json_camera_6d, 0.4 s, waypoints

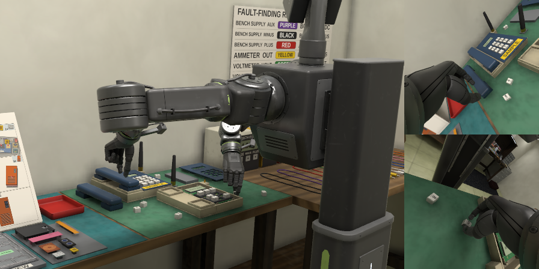R 105 174 1653, -5 98 21, 14 21 -97, 8, tips 13 25 104, 13 55 105, 5 36 62, -9 34 54, -18 33 49. L -215 99 1451, -5 98 21, 55 20 -81, 12, tips 12 -22 105, 13 -57 106, 5 -36 62, -9 -34 55, -19 -34 49. Base. Camera 526, 5 -98 -21
{"right": {"position": [0.105, 0.174, 1.653], "rotation": [0.989, 0.018, 0.144, 0.136, 0.214, -0.967], "gripper": 0.008, "thumb": [0.013, 0.025, 0.104], "index": [0.013, 0.055, 0.105], "middle": [0.005, 0.036, 0.062], "ring": [-0.009, 0.034, 0.054], "little": [-0.018, 0.033, 0.049]}, "left": {"position": [-0.215, 0.099, 1.451], "rotation": [0.830, -0.077, 0.552, 0.555, 0.201, -0.807], "gripper": 0.012, "thumb": [0.012, -0.022, 0.105], "index": [0.013, -0.057, 0.106], "middle": [0.005, -0.036, 0.062], "ring": [-0.009, -0.034, 0.055], "little": [-0.019, -0.034, 0.049]}, "base": [0.000, 0.000, 0.000]}

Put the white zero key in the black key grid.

{"right": {"position": [0.105, 0.175, 1.654], "rotation": [0.989, 0.019, 0.144, 0.136, 0.220, -0.966], "gripper": 0.000, "thumb": [0.013, 0.031, 0.104], "index": [0.013, 0.049, 0.105], "middle": [0.005, 0.036, 0.063], "ring": [-0.009, 0.034, 0.056], "little": [-0.018, 0.033, 0.050]}, "left": {"position": [-0.215, 0.099, 1.452], "rotation": [0.831, -0.077, 0.551, 0.554, 0.201, -0.808], "gripper": 0.012, "thumb": [0.012, -0.022, 0.105], "index": [0.013, -0.056, 0.106], "middle": [0.005, -0.036, 0.062], "ring": [-0.009, -0.034, 0.055], "little": [-0.019, -0.034, 0.048]}, "base": [0.000, 0.000, 0.000]}
